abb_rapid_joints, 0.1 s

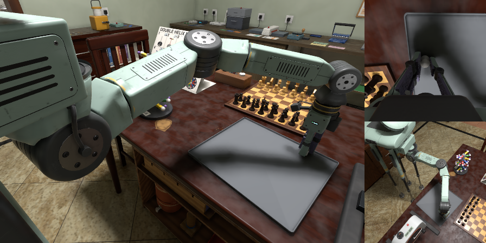R joints 6 101 104 67 75 81 -142, 730 -394 30, 0 0 -100, -95 31 0, 20. Torso joints 605. Base. Camera 107 -290 461, 72 42 -56, 51 -86 1
MoveAbsJ [5.6,100.6,104.3,67.2,74.7,81.0,-142.3], vmax, fine, tool0;
g_MoveTo 19.7;
Set_torso [605.2];
Set_base [0.0,0.0,0.0];

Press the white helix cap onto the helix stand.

MoveAbsJ [4.4,102.4,103.3,68.5,73.7,82.3,-142.3], vmax, fine, tool0;
g_MoveTo 0.2;
Set_base [-0.2,0.1,0.0];
